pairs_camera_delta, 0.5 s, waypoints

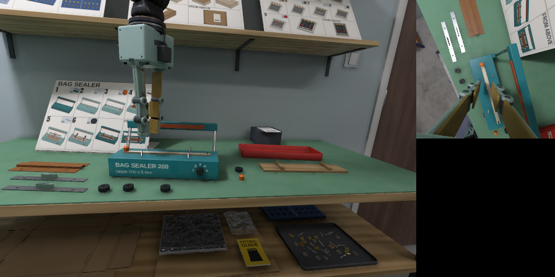R -165 -34 544, -6 97 23, 40 -19 90, 34. Base. Camera 237, 4 -97 -23

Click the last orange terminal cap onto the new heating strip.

position x=+126 y=+7 z=-10 rotation rx=-2.0 ry=+34.6 rz=+7.0 | base forward=+0 left=+0 turn_left=+0.0
